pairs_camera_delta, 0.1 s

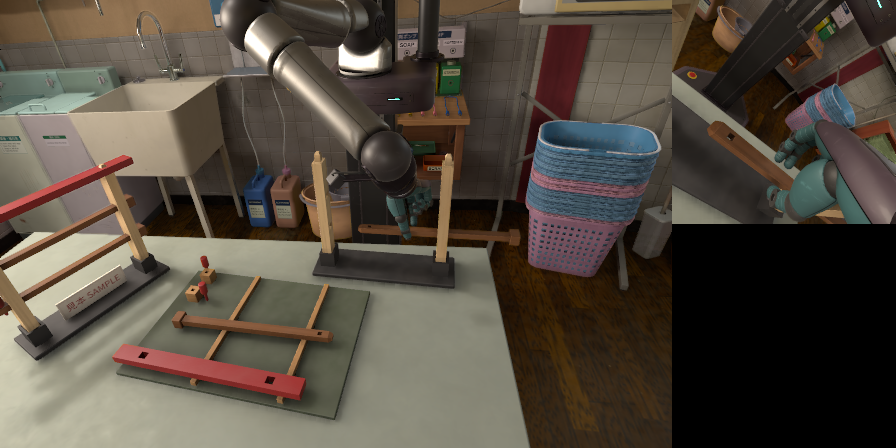R 146 6 828, 27 83 49, 24 -55 80, 28, tips 15 25 124, 24 69 125, 7 69 125, -10 40 66, -21 39 60. Base. Camera 590, -8 -83 -55

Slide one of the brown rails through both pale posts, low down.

position x=+1 y=+4 z=+2 rotation rx=-0.1 ry=+0.0 rz=+0.0 grip=-1 thumb thumb_x=+0 thumb_y=+0 thumb_z=+0 index index_x=-1 index_y=+0 index_z=+0 middle middle_x=+0 middle_y=+0 middle_z=+0 ring ring_x=+0 ring_y=+0 ring_z=+0 little little_x=+0 little_y=+0 little_z=+0 | base forward=+0 left=+0 turn_left=+0.0
